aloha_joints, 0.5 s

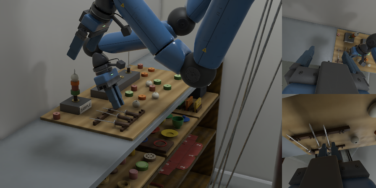R joints -12 31 48 10 -103 24, 495 -88 58, -43 9 -90, -20 -98 0, 18. L joints -12 13 122 0 -105 0, 549 118 308, 49 -10 -87, -21 -98 0, 94. Torso joints 803. Base. Camera 108 1289 651, 20 -91 -36, -97 -22 2
[-0.207, 0.227, 2.134, -0.002, -1.837, -0.004, 1.00, -0.209, 0.538, 0.846, 0.181, -1.801, 0.418, 0.19, 0.803, 0.000, 0.000, 0.000]

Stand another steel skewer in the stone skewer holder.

[-0.207, 0.227, 2.134, -0.002, -1.837, -0.004, 1.00, -0.207, 0.564, 0.741, 0.181, -1.721, 0.410, 0.00, 0.803, 0.000, 0.000, 0.000]
